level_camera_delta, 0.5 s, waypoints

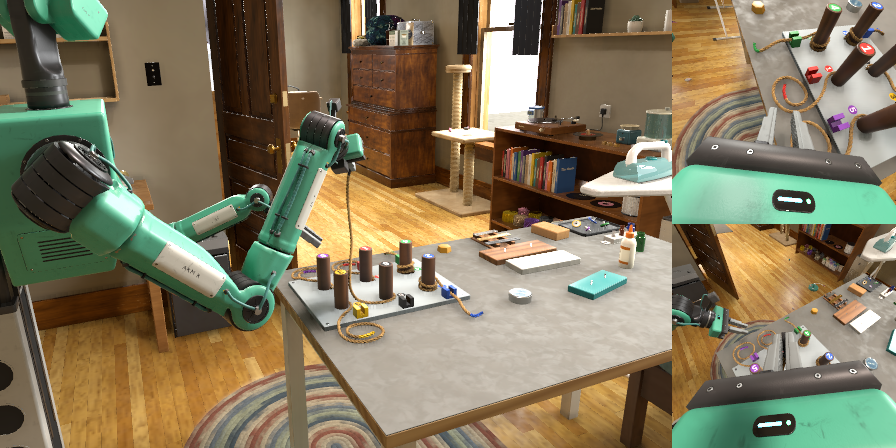R 21 276 1290, 26 52 81, 96 -22 -17, 6. L -72 543 1520, 77 64 -5, -7 1 -100, 22. Base. Camera 1420, -1 31 95, 100 3 0

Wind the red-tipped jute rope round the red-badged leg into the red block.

R588536561500500500494 L500500500 B500500500
